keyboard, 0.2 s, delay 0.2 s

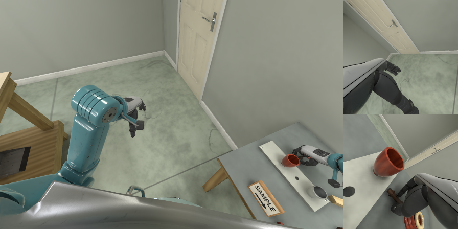R 631 660 230, 19 98 8, -38 0 92, 15, tips 15 25 125, 15 68 126, 6 44 74. L -124 408 285, 0 100 0, -16 0 -99, 96, tips 15 12 123, 21 -106 124, 4 -106 125. Base. Camera 676, 0 80 61, 100 0 0

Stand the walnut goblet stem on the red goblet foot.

R> q1 x11 thumb 0 2 0 index 1 -3 0
